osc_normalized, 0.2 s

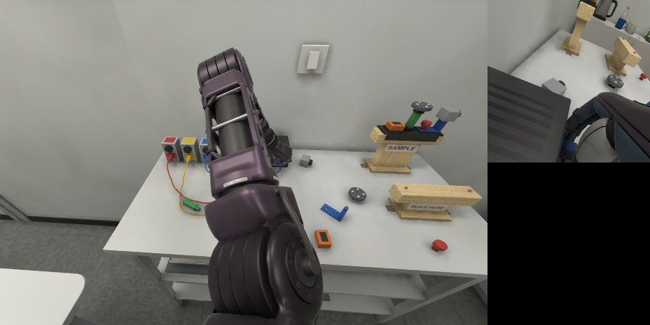R 77 -663 49, 4 -30 -95, -100 -1 -4, 9, tips 6 27 103, 19 47 105, 6 50 106, -8 36 47, -19 35 42. Base. Head -75 41. Camera 71 -79 529, 19 -73 -66, -97 -26 0

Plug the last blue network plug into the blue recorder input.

[-0.002, 0.015, 0.000, 0.014, -0.002, 0.053, 1.00, 0.000, 0.000, 0.000, 0.000, 0.000, 0.000, 0.000, 0.000, 0.000, 0.000, 0.000, 0.000, 0.000, 0.000, 0.000, 0.000, 0.000, 0.000, 0.000, 0.000]
